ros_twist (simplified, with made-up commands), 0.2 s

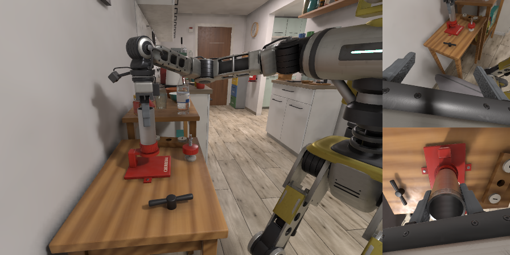R 481 -378 936, 0 0 -100, -24 -97 0, 50. L 349 227 1117, 29 -85 -45, -91 -10 -40, 110. Base. Camera 609 168 1100, -44 -83 -33, -88 47 0

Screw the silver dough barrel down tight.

right_twist: {linear: {x: 0.001, y: 0.007, z: -0.001}, angular: {x: 0.00, y: 0.00, z: -2.14}}
right_gripper: {position: 0.044}
left_twist: {linear: {x: 0.000, y: 0.000, z: 0.000}, angular: {x: 0.00, y: 0.00, z: 0.00}}
left_gripper: {position: 0.110}
cmd_vel: {linear: {x: 0.000, y: 0.000}, angular: {z: 0.00}}
